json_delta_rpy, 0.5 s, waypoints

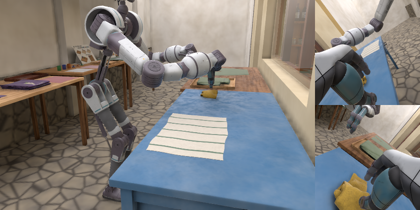R 700 71 919, -3 24 -97, -12 96 24, 44, tips 21 26 153, 30 90 155, 6 90 154. L 509 291 964, 7 -41 -91, -14 90 -42, 52, tips 21 -22 153, 30 -94 155, 6 -95 154. Base. Camera 801 -1694 1272, -26 93 -28, 97 26 -2

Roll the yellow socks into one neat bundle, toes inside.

{"right": {"position": {"x": 1.5, "y": -7.2, "z": -21.4}, "rotation": {"roll": 11.6, "pitch": 1.5, "yaw": -0.5}, "thumb": {"thumb_x": 0.0, "thumb_y": -0.3, "thumb_z": 0.0}, "index": {"index_x": 0.0, "index_y": 0.6, "index_z": -0.2}, "middle": {"middle_x": 0.0, "middle_y": 0.7, "middle_z": -0.2}}, "left": {"position": {"x": 0.2, "y": 0.2, "z": -0.1}, "rotation": {"roll": 0.1, "pitch": 0.1, "yaw": 0.0}, "thumb": {"thumb_x": -0.1, "thumb_y": 0.0, "thumb_z": -0.3}, "index": {"index_x": 0.1, "index_y": -0.3, "index_z": 0.3}, "middle": {"middle_x": 0.0, "middle_y": -0.6, "middle_z": 0.5}}, "base": {"forward": 0.1, "left": 0.0, "turn_left": 0.0}}
